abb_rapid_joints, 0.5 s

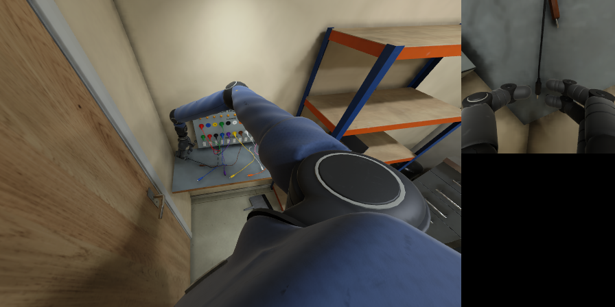R joints 80 34 -112 61 -58 6 9, 923 -383 41, 4 3 -100, -37 93 1, 23, tips 0 -23 158, 15 22 160, -15 22 159. Torso joints 917. Base. Head -44 46. Camera 118 -64 913, 49 -48 -73, -70 -72 0
MoveAbsJ [80.0,34.1,-112.5,61.3,-57.9,5.6,8.9], vmax, fine, tool0;
g_MoveTo 22.7;
Set_thumb [0.0,-23.0,158.2];
Set_index [15.2,22.0,159.9];
Set_middle [-15.2,22.4,159.5];
Set_torso [917.3];
Set_base [0.0,0.0,0.0];
Set_head [-44.2,46.3];

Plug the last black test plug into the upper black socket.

MoveAbsJ [79.5,34.2,-112.4,61.2,-57.3,5.2,8.9], vmax, fine, tool0;
g_MoveTo 22.9;
Set_thumb [0.0,-22.9,158.2];
Set_index [15.2,21.9,159.9];
Set_middle [-15.2,22.3,159.5];
